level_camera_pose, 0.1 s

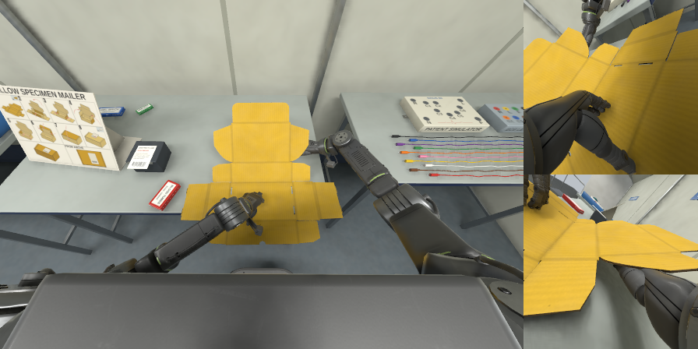R 158 617 475, -25 96 10, -89 -27 37, 26, tips 47 87 63, 22 121 81, 3 129 86, -15 122 82, -34 104 70. L -23 618 235, -1 100 -3, -47 -3 -88, 81, tips 13 11 103, 18 -89 104, 2 -90 104, -11 -90 102, -24 -88 86. Base. Head 0 57. Camera 1413, 0 84 54, 100 0 0
R539654369475596510411473537026t500500500i500500500m500500500r500500500l500500500 L494655309499600497453497412081t500500500i500500500m500500500r500500500l500500500 B500500500 E500500

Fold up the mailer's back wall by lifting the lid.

R540645360480598507408479534026t500501499i500501499 L494656308498600495453494412081t500499500m501501501
